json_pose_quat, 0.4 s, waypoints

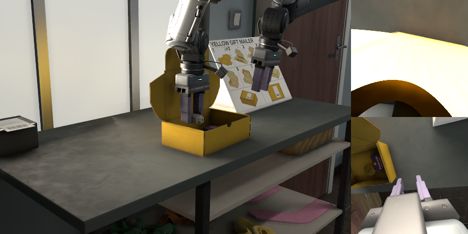R 210 -90 144, 13 9 -99, 19 -98 -7, 36. L 215 183 88, 0 0 -100, 21 -98 0, 43. Base. Camera -664 906 384, 77 -58 -25, -60 -80 1
{"right": {"position": [0.210, -0.090, 0.144], "rotation": [0.040, -0.993, -0.093, -0.067], "gripper": 0.036}, "left": {"position": [0.215, 0.183, 0.088], "rotation": [0.001, -0.995, -0.104, 0.000], "gripper": 0.043}, "base": [0.000, 0.000, 0.000]}

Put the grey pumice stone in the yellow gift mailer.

{"left": {"position": [0.215, 0.184, 0.025], "gripper": 0.037}}
